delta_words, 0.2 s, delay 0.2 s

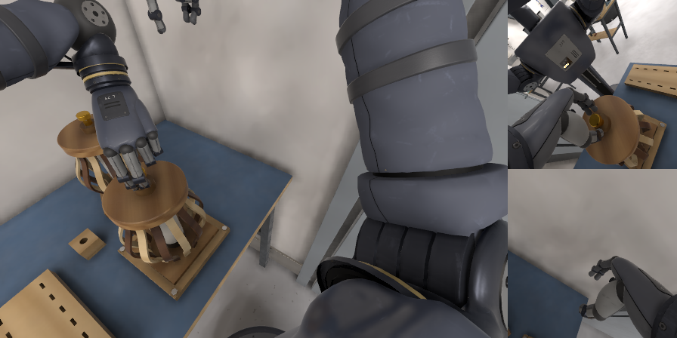R -149 117 497, 0 100 0, 54 0 84, 58, tips 15 10 125, 24 83 126, 6 84 126, -10 40 66, -22 39 59. L -204 287 258, -1 100 0, -44 -1 90, 36, tips 15 -21 125, 24 -72 126, 6 -72 126, -10 -41 61, -22 -40 56. Base. Camera 570, 0 73 68, 100 0 0

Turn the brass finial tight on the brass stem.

R left 1 open 1t500499500i500500500m500501500l500500500 L left 1 down 1 near 1 ccw 43 open 1t500500500i500500500m500500500r500500503l500499501 B500500500
